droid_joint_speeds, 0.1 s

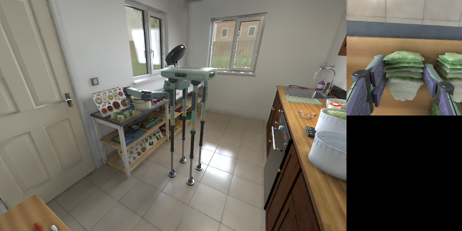R joints -91 101 88 111 76 92 -24, 583 261 841, -9 -1 -100, -7 100 0, 52. Torso joints 603. Base. Camera -628 1330 1467, 47 -78 -41, -86 -52 -1

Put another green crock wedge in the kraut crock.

[-0.01, 0.08, -0.11, -0.02, -0.11, 0.07, 0.01, 0.67, 0.000, 0.000, 0.000, 0.00]
